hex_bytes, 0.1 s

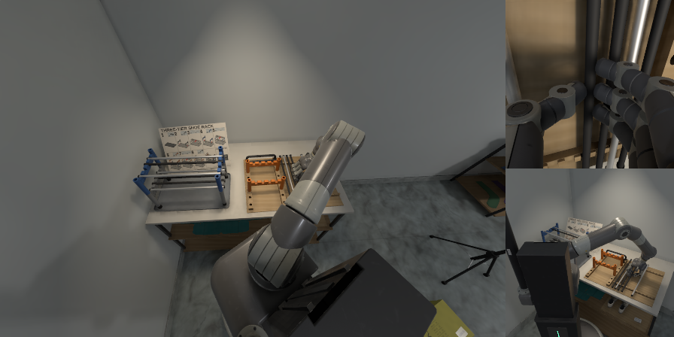R 298 880 670, -33 94 -3, -94 -33 -8, 7, tips 0 -16 176, 30 14 178, 0 14 178, -30 15 177. Base. Head -35 50. Camera 920, 0 77 64, 100 0 0

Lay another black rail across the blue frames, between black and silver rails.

804854746800800800FFF800800800800800800800800800800800800800800800800800
